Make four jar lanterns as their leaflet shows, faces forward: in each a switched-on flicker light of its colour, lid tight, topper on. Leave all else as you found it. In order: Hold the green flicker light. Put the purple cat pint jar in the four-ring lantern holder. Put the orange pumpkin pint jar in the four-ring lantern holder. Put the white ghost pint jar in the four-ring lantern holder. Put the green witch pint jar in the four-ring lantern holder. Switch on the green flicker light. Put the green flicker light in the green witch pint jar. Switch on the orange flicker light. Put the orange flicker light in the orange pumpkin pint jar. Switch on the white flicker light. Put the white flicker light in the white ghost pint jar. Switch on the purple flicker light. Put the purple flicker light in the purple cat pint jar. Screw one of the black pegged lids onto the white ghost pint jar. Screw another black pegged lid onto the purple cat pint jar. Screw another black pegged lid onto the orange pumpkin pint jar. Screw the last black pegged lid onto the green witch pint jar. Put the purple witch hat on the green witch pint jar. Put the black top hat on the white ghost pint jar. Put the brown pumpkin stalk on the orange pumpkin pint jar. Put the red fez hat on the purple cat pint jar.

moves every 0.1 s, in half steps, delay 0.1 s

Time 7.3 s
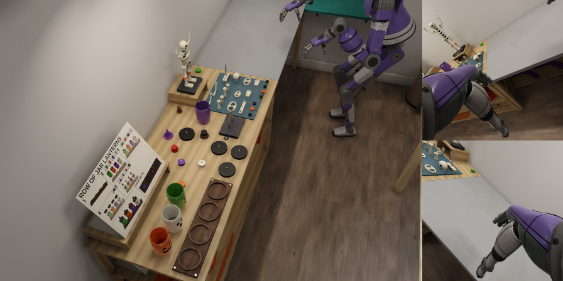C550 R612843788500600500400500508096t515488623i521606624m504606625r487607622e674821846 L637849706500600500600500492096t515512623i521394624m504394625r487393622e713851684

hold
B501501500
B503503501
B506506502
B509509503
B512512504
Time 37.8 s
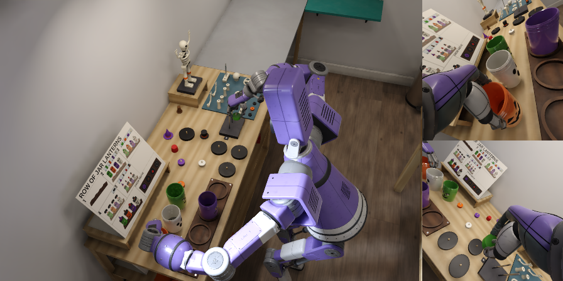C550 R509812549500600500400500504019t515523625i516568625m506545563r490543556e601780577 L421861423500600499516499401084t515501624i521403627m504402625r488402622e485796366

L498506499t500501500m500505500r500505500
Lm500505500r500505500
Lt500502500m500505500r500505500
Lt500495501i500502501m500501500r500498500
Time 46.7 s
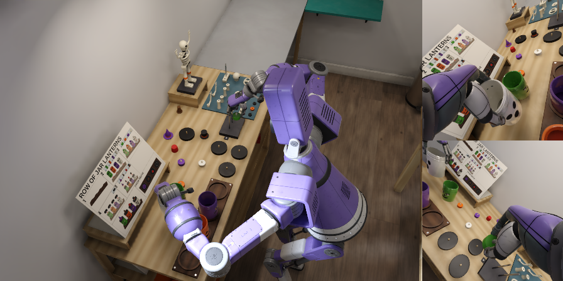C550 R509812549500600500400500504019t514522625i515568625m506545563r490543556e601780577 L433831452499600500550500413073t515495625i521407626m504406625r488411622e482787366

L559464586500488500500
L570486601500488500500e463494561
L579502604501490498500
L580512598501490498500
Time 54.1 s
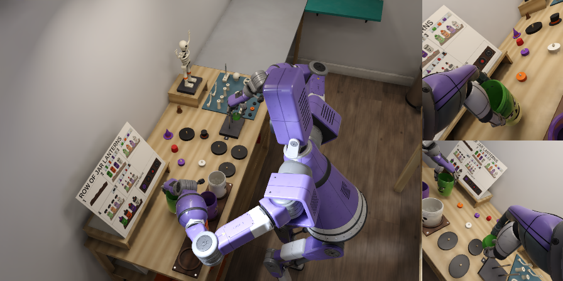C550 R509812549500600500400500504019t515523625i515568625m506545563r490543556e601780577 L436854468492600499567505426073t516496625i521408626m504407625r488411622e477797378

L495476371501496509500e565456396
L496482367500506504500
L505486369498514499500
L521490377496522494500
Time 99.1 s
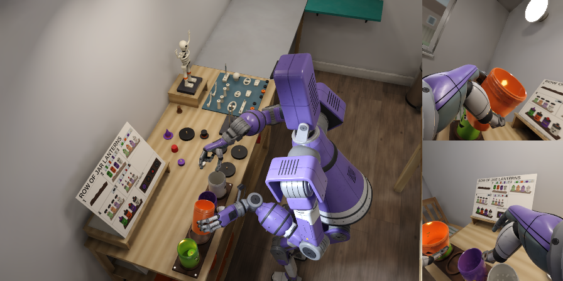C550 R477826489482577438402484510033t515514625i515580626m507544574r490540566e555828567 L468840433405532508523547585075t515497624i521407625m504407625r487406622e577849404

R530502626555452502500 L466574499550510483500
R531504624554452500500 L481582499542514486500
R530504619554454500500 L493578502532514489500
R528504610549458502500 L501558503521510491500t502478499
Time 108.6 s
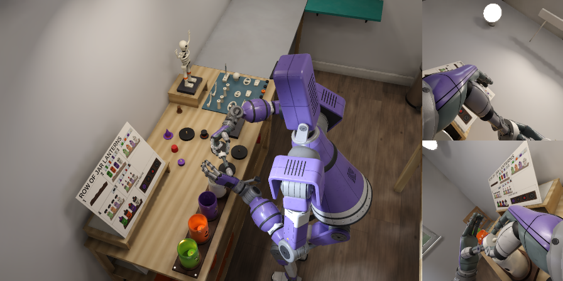C550 R490830509515524404401500484017t514525624i514570625m507545563r489543556e579828577 L482826494454476586571549551096t516511624i521399626m503397625r488396622e558852402

L501510487
L508510480
L515514467
L519518462t501501500
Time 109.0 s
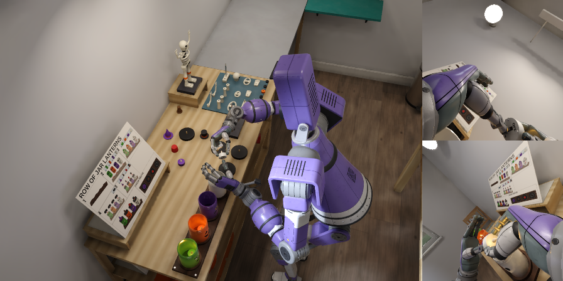C550 R491830508515524404401500484017t514525624i514569625m507545563r489543556e579829576 L483828491454476586570549551095t514508624i521399626m503397625r488397622e557851400

L520516467
L516512476
L507508488
hold
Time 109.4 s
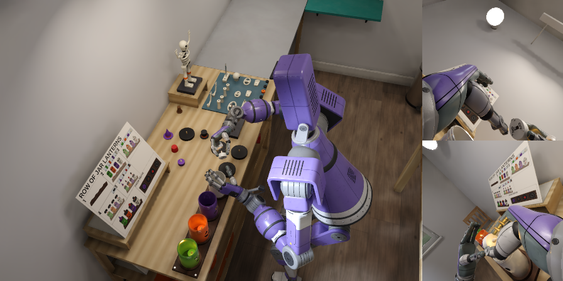C550 R491830508515524404401500484017t514525624i514569625m507545563r489543556e579829576 L487831484454476585570549552096t515509624i521399626m503397625r488396622e560848394

L500500500
hold
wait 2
Le484496492
Le458490481
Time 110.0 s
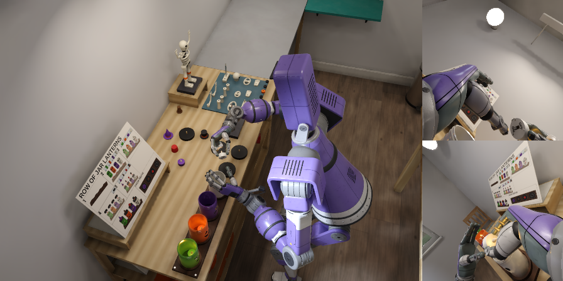C550 R491830508515524404401500484017t514525624i514569625m507545563r489543556e579829576 L487832484454476585570549552096t515509624i521399626m503397625r488396622e560848393

Le439486476
Le430484477
Le428480480
Le429478485
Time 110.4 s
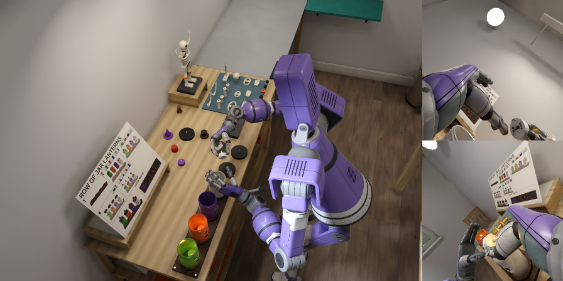C550 R491830508515524404401500484017t514525624i514569625m507545563r489543556e579829576 L487832484454476585570549552096t515509624i521399626m503397625r488397622e549845389

Le431478490
Le433478495
L504496500500498496500e454482497
L512490496499494491500
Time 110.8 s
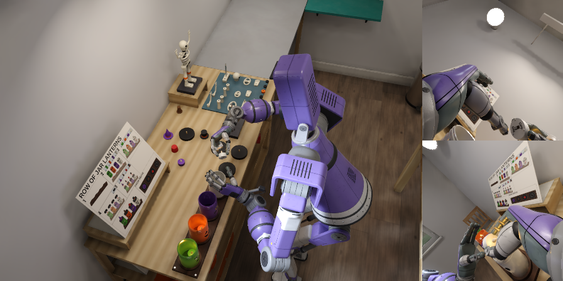C550 R491830508515524404401500484017t514525624i514569625m507545563r489543556e579829577 L487832484454476585570549552096t515509624i521399626m503397625r488397622e535841387

L525484497500486483500
L539478500501478475500
L540488507499468463500
L533508513499460454500
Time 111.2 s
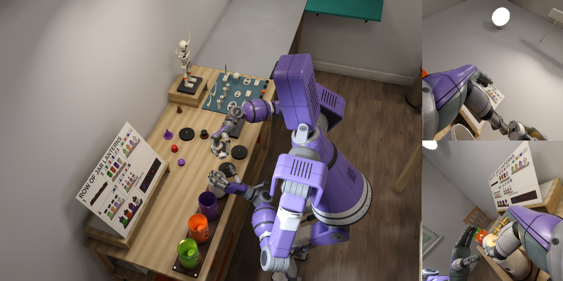C550 R491830508515524404401500484017t514525624i514569625m507545563r489543556e579829576 L491829483443482580570541559096t515509624i521399626m503397625r488396622e538842388

L516542519499454448500e583554600
L498572523500452444500
L484590524500454444500
L477600521500454444500e539522614
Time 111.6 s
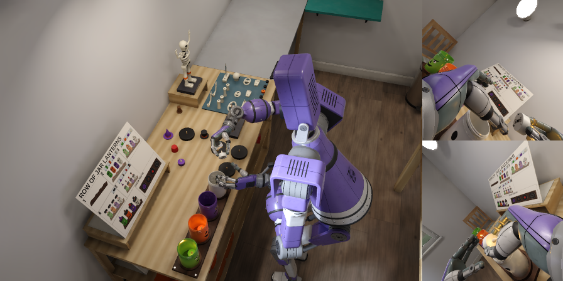C550 R491830508515524404401500484017t514525624i514569625m507545563r489543556e579828576 L494837486419507559559517579096t515509624i521399626m503397625r488396622e555853406

Rt505528490 L474598518499462454500e513512593
L470590516498474467500t500499500i500498499e501506569
L471578514499484480500t500494501i500502500m501505500r500504500e497502546
L474562511499492491500t500494500i500502500e490500524
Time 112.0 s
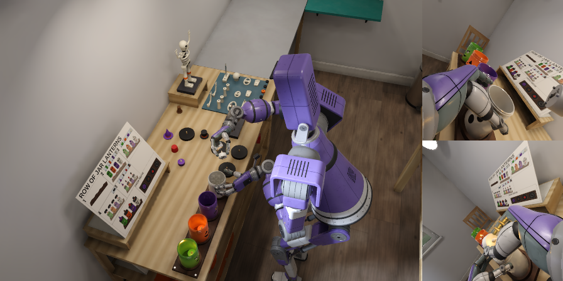C550 R491830508515524404401500484017t516525624i514569625m507545563r489543556e579829576 L488859489413534536538501592096t515508624i521399626m503397625r488397622e560856426

Rt501528490 L480546507t500495500i500497499m500505500r500504500
L487528506t500497500i500493498m500505500r500504500
L492514503t500496500m500505500r500504500
Lt500496500m500505500r500504500
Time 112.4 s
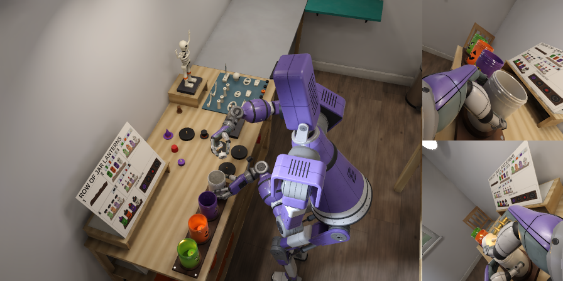C550 R491830508515524404401500484017t517525624i514569625m507545563r489543556e579828576 L484868490413537532535500594085t515502625i521402627m504402625r488401622e558856430

Lt499499500m500505500r500504500
Lt499501500m500505500r500504500
Lt500494501i500501501m500501500r500501500
Rt500528491i505471490 Lt500484501i500506502m500502500
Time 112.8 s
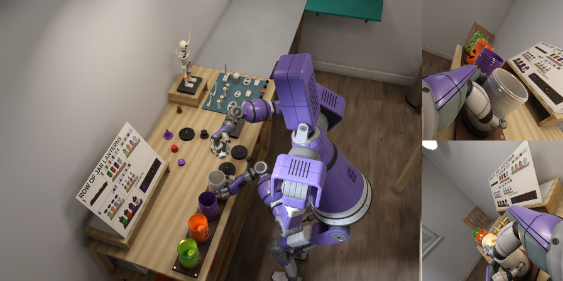C550 R491830508515524404401500484017t517525624i514569625m507545563r489543556e579829576 L483869491413538532535500594083t515501624i521397625m504408625r488408622e558856430

Lt501477500i499510503m500504500
Li499509502m500507500r500503500
L500500500m500509500
Lr500504500
Lm500507499r500502500
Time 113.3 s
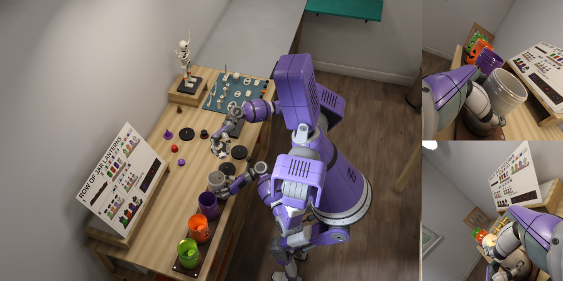C550 R491830508515524404401500484017t516525624i514569625m507545563r489543556e579829576 L483869491413538532535500594078t516498625i521402627m504407626r488408622e558856430

Li500506501r500501500
R501500498504502500500
R500502496510506497500
R494500500517518496500
R487498506526532495500
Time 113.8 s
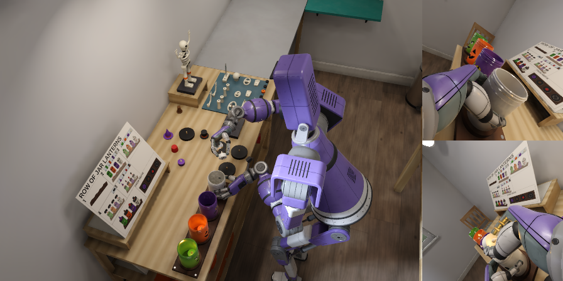C550 R490831508513528405401502487017t516525624i514569625m507545563r489543556e579827577 L483869491413538532535500594078t516498625i521402626m504408625r488408622e558856430

R482488519527544498500 L500494500
R479478531522550500500 L500486500
R478472539516552502500e524496505 L500478500
R478470545511550504500e524532482 L507468498495500502500
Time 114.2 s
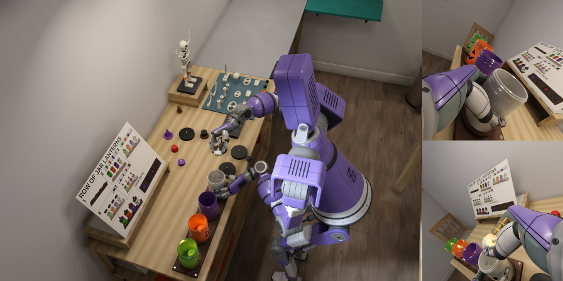C550 R486828512485544411402503519017t515525624i514569625m507545563r489543556e583818585 L483868491413538533535500594078t515498625i521402627m504408625r488408622e558856430

R480474546507546505500 L515458495489500506500
R488482536503532503500 L524450492479500511500
R495490519501518503500 L530446490467500517500
R496496509 L526442493457500522500e490500494
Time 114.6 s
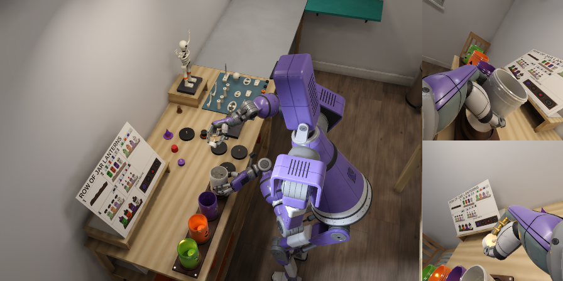C550 R481824520461547421410499544017t515525624i514569625m507545563r489543556e587823581 L487859490411537529535512593078t514498625i521402627m504408625r487408622e559856430

L516440498449500525500e477500498
L493438506447500526500e464500503
L471442514447500526500e454500508
Rt501529490 L453448522448500527500t503479500i500504501m500505500e444496510
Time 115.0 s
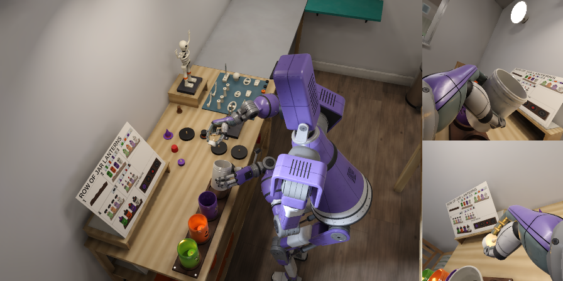C550 R481823521459547421411498545017t515525624i514569625m507545563r489543556e587824581 L488846489406529517530550581078t514499625i521403627m504408625r487408622e555856429

L443458525448500527500e439494506
L441464524451500526500e438490504
L444472523457500522500e442490499
L454478518467502517500
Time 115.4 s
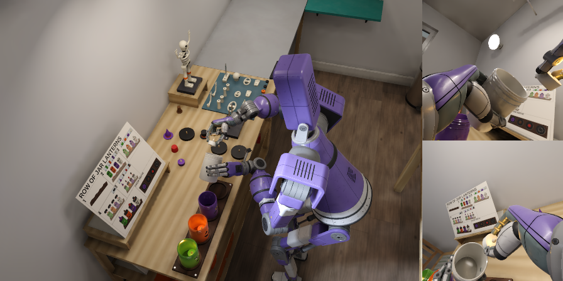C550 R481823521459547421411498545017t515525624i514569625m507545563r489543556e587824581 L476837494402516508518580558078t516498625i520403627m503408625r487408622e543855431

L467486513476502512500
L484492507487500506500
L495496502495500502500
hold
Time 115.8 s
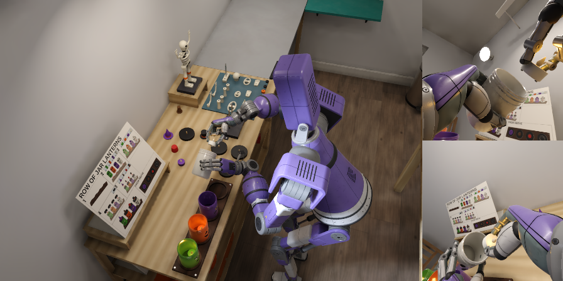C550 R481823521459547421411498545017t515525624i514569625m507545563r489543556e587824581 L470835496401510506512589545078t516498625i520403627m503408625r487408622e536853431

hold
Lt500480500m501506500
hold
R501500498
R498502495
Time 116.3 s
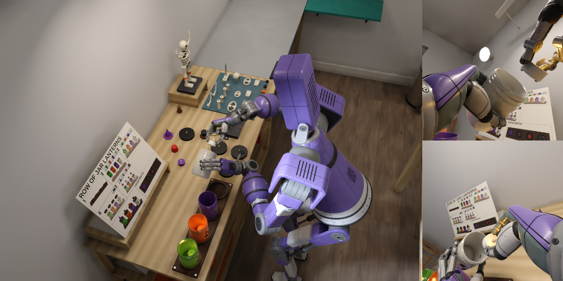C550 R481823521459547421411498545017t515525624i514569625m507545563r489543556e587824581 L470835496401510506512589545078t516498625i521403627m504408625r488408622e536853430

R494506487
R491508479501500498500
R489512472501498496500
R488514471503498499500
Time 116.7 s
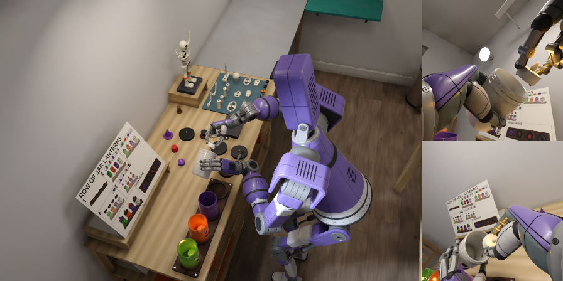C550 R480825518460547422411499545017t515525624i514569625m507545563r489543556e585826579 L470835496401510506512589545078t516498625i521403627m504408625r488408622e536853430

R486516475
R490516481
R496512488
R500508496
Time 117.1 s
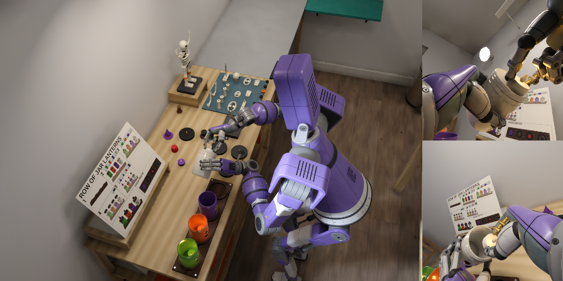C550 R478828514460548422410499544017t515525624i514569625m507545563r489543556e581830575 L470835496401510506512589545078t516498625i521403627m504408625r487408622e536853430

hold
hold
Rt501522494i504478494
Rt500508499i501492499
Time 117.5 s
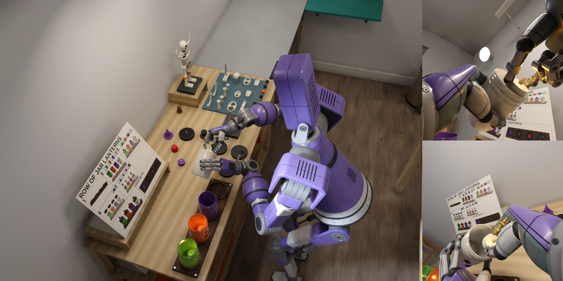C550 R477829513460548422410499544017t515525624i514569625m507545563r489543556e581831575 L470835496401510506512589545078t516498625i521403627m504408625r488408622e536853430

Rt500499500i499500500
Rt500499500i499501500
Rt500499500i500502500
Rt500498500
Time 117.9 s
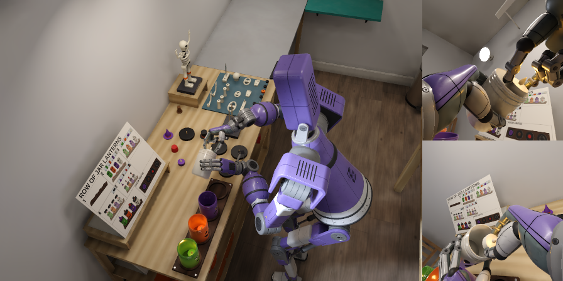C550 R477829513460548422410499544021t514522625i514572626m507545563r489543556e581831575 L470835496401510506512589545078t515498625i521403627m504408625r488408622e536853430

Rt500496499i500503499m500500502r500499502
Rt501497500m500499505r500499505
Ri501501500m500500506r501499505
Rm500500506r501499506
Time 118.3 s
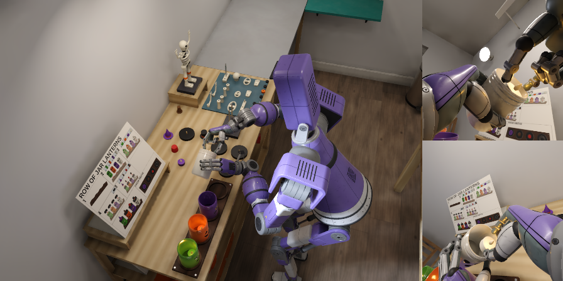C550 R477829513460548422410499544025t515519624i514574625m507544567r489542559e581831575 L470835496401510506512589545078t515498625i521403627m504407625r488408622e536853430

Rt500501500m499500505r500499505
Rm499499504r500499504
Rm500499503
hold
Lt500480500i501503501
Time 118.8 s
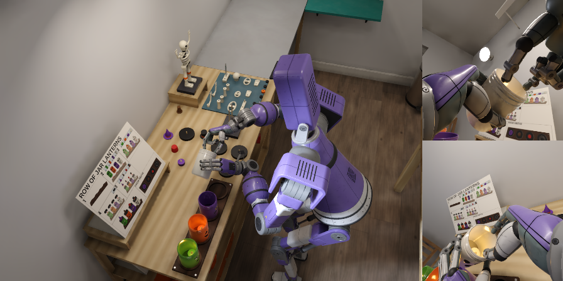C550 R477829513460548422410499544024t515519624i515574626m506543574r490540566e581831575 L470835496401510506512589545078t515498625i521403627m504408625r488408622e536853430

hold
hold
R504496506t500495500i500505500 L495506491503502499500
R507490516t500494500i500506500 L490514481508504497500
R512478529504496500500 L488524471516504493500
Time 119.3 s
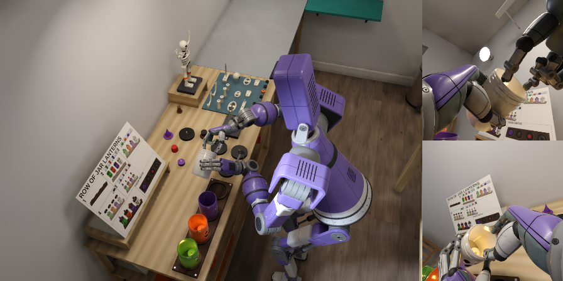C550 R478829513460548422410499544024t515519624i515574626m506543574r490540566e581831575 L470835496401510506512589545078t515497625i521402627m504407625r488407621e536853430

R519464540512492498500 L490526470527504491500
R526448553524484499500 L503520486539502488500i500504501m500507500r499503501
R533444563535474499500 L522510509549502485500e526506532
R542450574548464498500 L542508530555502481500e537506549
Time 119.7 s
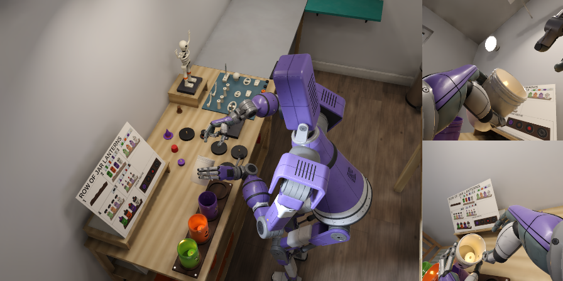C550 R481822521465555424408496539033t515514624i515580626m506543574r490540566e584820583 L469840491402514512519577560078t515497625i521402627m504407626r487407622e538854428

R548462586557458497500 L554514537558502478500e548504553
R554476592561454498500 L554534526555504474500e555504535
R559488594561452498500 L547558506554506472500e555506507
R559504590563452497500 L533574483549504470500e550506483
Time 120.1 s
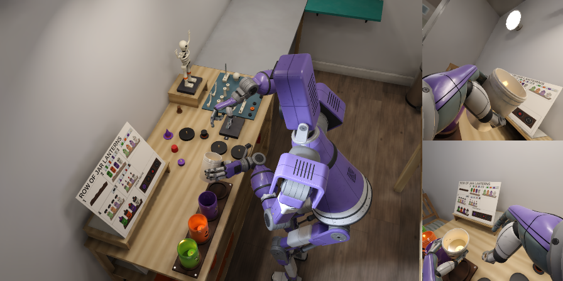C550 R492815539484581444401487509033t515514624i515580626m506543574r490540566e590799593 L478844497405522522530544585078t515497625i521402627m504407626r487407622e547855437

R554520581563454497500 L521576469544500470500e542504469
R542538564557458497500 L507562466534498475500
R529550546551464496500 L502542473523496481500
R518548526538474498500 L498522482511496489500
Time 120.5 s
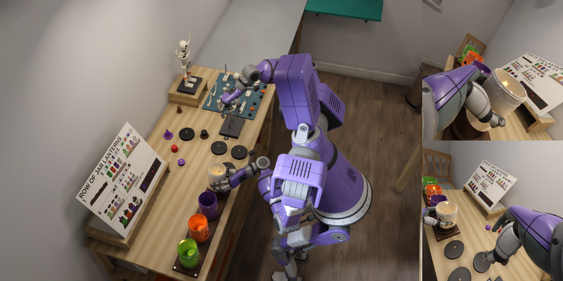C550 R502818555497597476403491476033t515514624i515580626m506543574r490540566e596791595 L483858494410531531536511593078t514497625i521402627m504407626r487407622e556856432

R510538513524482499500 L500508494504498495500
R505522504 L501500498501500498500t502481500r501503500
R502508501504498500500 L500498500
hold
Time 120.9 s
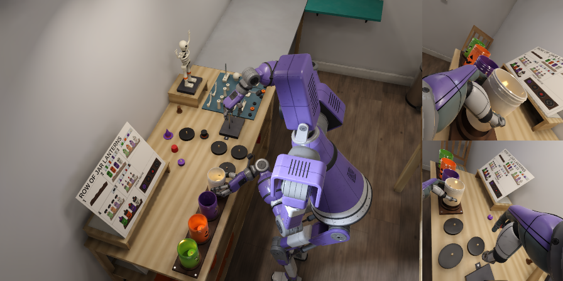C550 R506827562500600499409500458033t515514624i515580626m506543574r490540566e596791595 L483863491412535532535501594078t514497625i521402627m504407626r487407622e558856430

hold
L500502500
L500508500501502498500
L500514500
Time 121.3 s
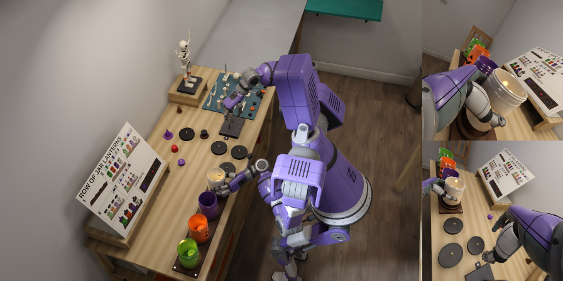C550 R506827562500600500409500459033t515514624i515580626m506543574r490540566e596791595 L483863491412535532535502594078t515497625i521402627m504407626r487407622e558856430

L501520498503502499500
L501524498
L500524500t502486500i500503501m500506500r500502500
L500516500t501495500i500501500m500502500r500501500
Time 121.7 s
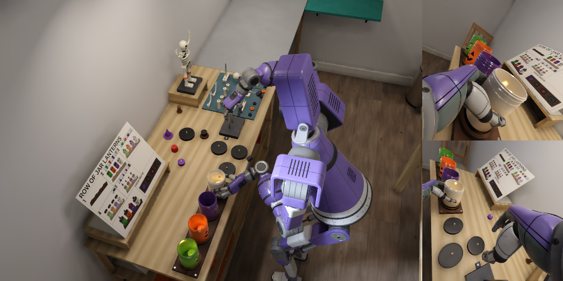C550 R506827561500600500409500459033t515514624i515580626m506543574r490540566e596791595 L483867490413536534536500593078t515497625i521402627m504407626r487407622e558856429

L502508501t500501500i500499500m500499500r500499500
Lt500501500m500498500r500498500
Lt500500501i500498500m500497500r500497500
L500500500t500501501m500497500r500497500
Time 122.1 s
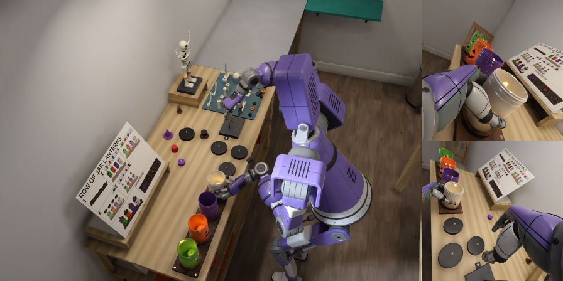C550 R506827561500600500409500459033t515514624i515580626m506543574r490540566e596791595 L483869491413536534536500593081t515500625i521401626m503406626r487406622e558856429

Lt500506500i500498499m500494500r500493500
Lt501507499i500496499m500493500r500493500
Lt501506499i500496499
R498502499 Li500497499r500498500
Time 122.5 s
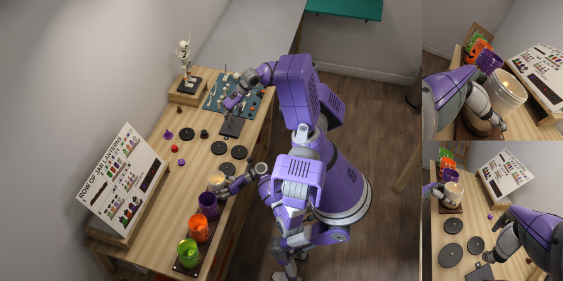C550 R506827561500600500409500459033t515514624i515580626m506543574r490540566e596791595 L483869491413536534536500593091t515505625i521398625m503399626r487399622e558856429

R489506496 L504492500
R475516492500502500500 L508482497t500501500i501500500
R450530485500506500500 L516466493i501500500e504500491
R428544476500508500500 L521454491i500499500e506500490
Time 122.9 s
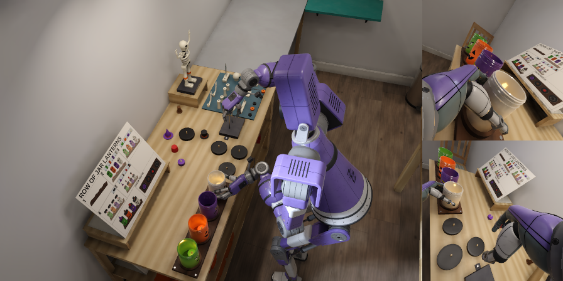C550 R503828561500600500409500459033t515514624i515580626m506543574r490540566e594794595 L484867490413536534536500593096t515509624i521398625m503397626r487397622e559856429

R408558466500510500500 L523450490e510500491
R398566464502512501500 L520458493
R391570461502512501500 L512472496
R389570460502512501500 L505486498
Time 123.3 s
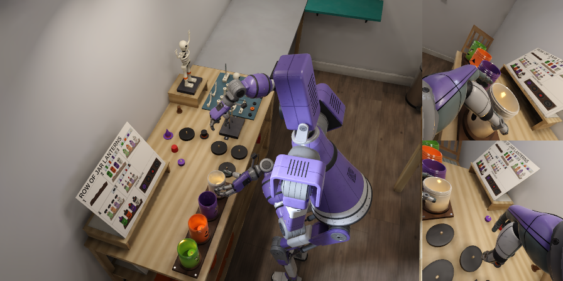C550 R489838556501600499407501464033t515514624i515580626m506543574r490540566e576806590 L488859489413536534536500593096t515509624i521398625m503397626r487397622e561856427

R389570460501512503500
R388570462501514503500
R386572462501514503500
R391570461501512503500 L500500500
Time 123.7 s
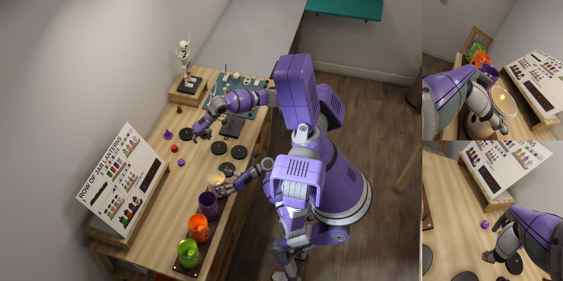C550 R464854547501600499404501473033t515514624i515580626m506543574r490540566e556816577 L489856488413536534536500593096t515509624i521397625m503397626r487397622e561856427

R400564465501512503500
R409556468501510503500
R432542477501508503500
R454528486503506503500
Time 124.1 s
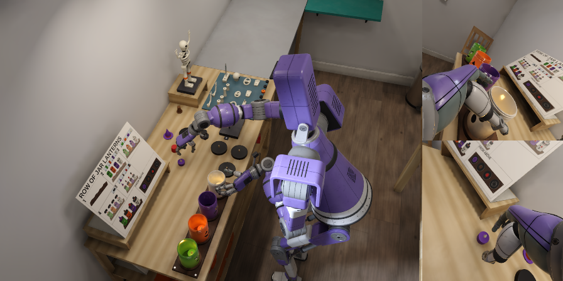C550 R443867539502600499402501481033t515514624i515580626m506543574r490540566e538818560 L489856488413536534536500593096t515509624i521397625m503397626r487397622e561856427

R477514493
R492504499
hold
R500502500
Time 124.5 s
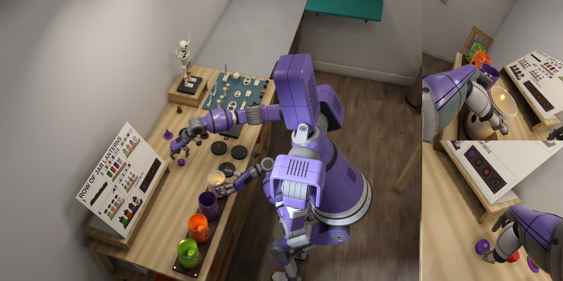C550 R437871537501600500401501483033t515514624i515580626m506543574r490540566e533818554 L489856488413536534536500593096t515509624i521397625m503397626r487397622e561856427

hold
hold
hold
R498500499
hold
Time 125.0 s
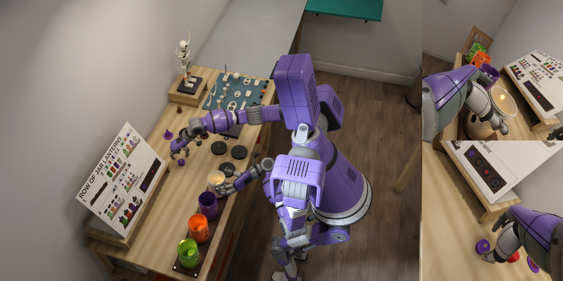C550 R437871537500600500401500484033t515514624i515580626m506543574r490540566e533818554 L489856488413536534536500593096t515509624i521397625m503397626r487397622e561856427

hold
hold
R502504501
R502510501
R501524503
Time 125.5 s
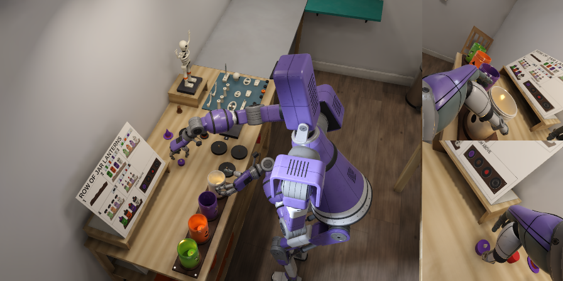C550 R436871537500600500401500484033t515514624i515580626m506543574r490540566e533818554 L489856488413536534536500593096t515509624i521397625m503397626r487397622e561856427

R501534503t500505500i500497500
R502540501t500507500i500495500
R502538501i500495500
R500528500t500504500i500495500
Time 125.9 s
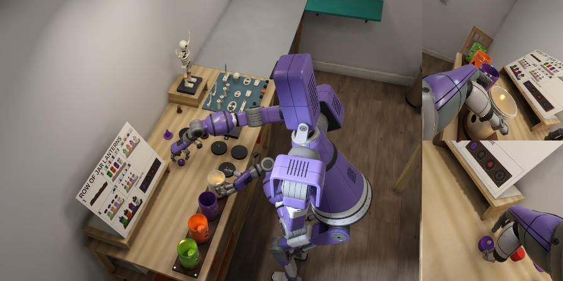C550 R437878537500600500401500484028t515518624i515577626m506543574r490540566e533820552 L489856488413536534536500593096t515509624i521397625m503397626r487397622e561856427

R500514500t500504500i500495500
R500504500t500504500i500495500
Rt500504500i500494500
Rt500504499i500495499
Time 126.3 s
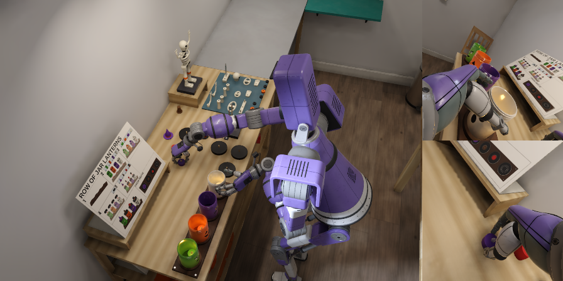C550 R437881537500600500401500484020t515522625i515572626m506543574r490540566e533821550 L489856488413536534536500593096t515509624i521397625m503397626r487397622e561856427

R500500500498500499500t501513497i502486497m500500498r500500498
Rt502522493i503478493m500500497r500500497
Rt502525492i503475492m500500497r500500497
Rt502527492i503473491m500500497r500500497 L502498501500502500500
